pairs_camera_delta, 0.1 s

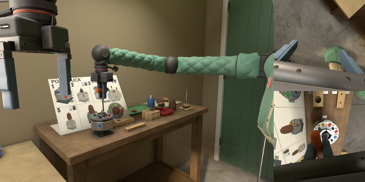R -172 25 926, 1 99 16, 82 8 -56, 15. L -168 5 331, 1 99 16, 30 -15 94, 110. Base. Camera 350, -1 -99 -16

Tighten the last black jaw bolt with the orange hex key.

R: position x=+2 y=+1 z=+0 rotation rx=-0.3 ry=-28.6 rz=-4.6 grip=-9 | L: position x=+0 y=+0 z=+0
